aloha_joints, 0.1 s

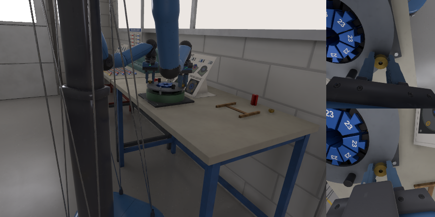R joints -7 15 97 0 -111 -47, 512 -164 105, 0 0 -100, 81 -59 0, 27. L joints -23 15 96 0 -111 47, 485 47 104, 0 0 -100, -41 91 0, 29. Torso joints 805. Base. Camera -688 -568 402, 86 38 -34, 41 -91 4
[-0.395, 0.262, 1.674, -0.001, -1.937, 0.819, 0.30, -0.121, 0.255, 1.685, -0.004, -1.946, -0.819, 0.29, 0.805, 0.000, 0.000, 0.000]

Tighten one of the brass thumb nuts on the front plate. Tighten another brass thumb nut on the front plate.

[-0.396, 0.266, 1.668, 0.003, -1.936, 0.311, 0.19, -0.122, 0.257, 1.682, -0.004, -1.943, -0.313, 0.19, 0.805, 0.000, 0.000, 0.000]
